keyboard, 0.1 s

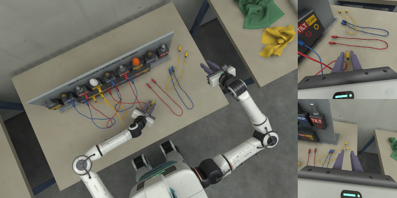R 308 1044 315, -32 71 63, 89 0 45, 26. L 19 1241 116, 36 71 61, 86 0 -50, 26. Base. Camera 1284, 0 99 12, 100 0 0

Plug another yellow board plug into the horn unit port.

L> f7 w2
